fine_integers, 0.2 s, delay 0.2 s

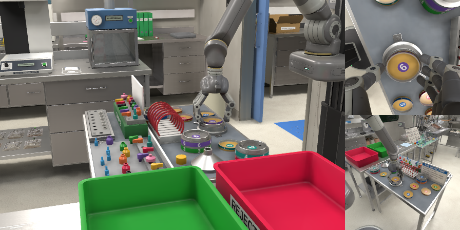R 541 59 59, 3 0 -100, 98 -18 3, 90, tips 0 -56 176, 30 49 178, 0 58 178, -30 49 178. Base. Camera 962 1497 539, -17 -94 -30, -98 18 -1
54087,5884,5943,23997,20020,330,9032,0,-5551,17605,3034,4921,17813,0,5811,17825,-3034,4942,17823,0,0,0

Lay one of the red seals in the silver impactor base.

54098,5892,6437,23997,20020,329,9526,0,-6035,17599,3034,5803,17796,0,5775,17825,-3034,5750,17806,-1,0,-1
